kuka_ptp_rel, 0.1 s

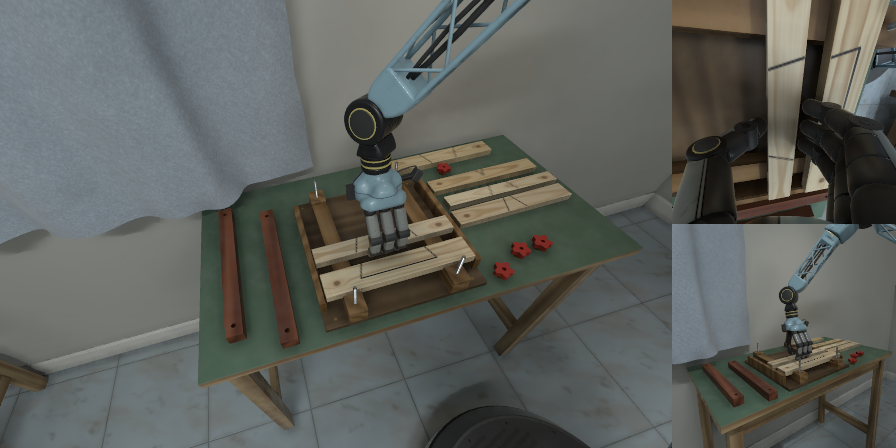R joints 21 48 30 104 -25 47 -140, 661 27 838, -20 6 -98, -93 31 21, 44, tips 0 -35 175, 30 32 178, 0 33 178, -30 32 178. Torso joints 503. Base. Camera 330 337 1385, 58 -34 -74, -56 -83 -5

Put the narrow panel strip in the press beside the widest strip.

PTP_REL {A1 0.24, A2 0.52, A3 0.39, A4 -0.79, A5 0.82, A6 1.89, A7 -0.64}
GRIP(42.5)
